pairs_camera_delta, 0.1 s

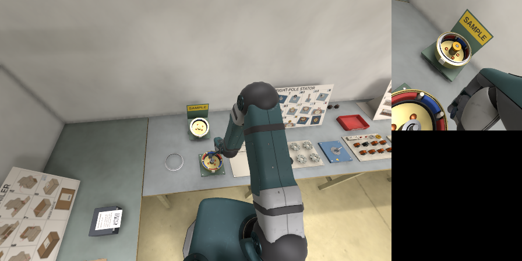R 127 117 960, 0 57 82, -12 -81 57, 0, tips 21 44 81, 17 47 124, 6 43 75. Base. Head 14 55. Camera 1758, 0 -57 -82

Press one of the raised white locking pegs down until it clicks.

position x=+0 y=+0 z=+0 thumb thumb_x=+0 thumb_y=+0 thumb_z=+0 index index_x=-1 index_y=+1 index_z=+0 middle middle_x=+0 middle_y=+0 middle_z=+1 | base forward=+0 left=+0 turn_left=+0.0
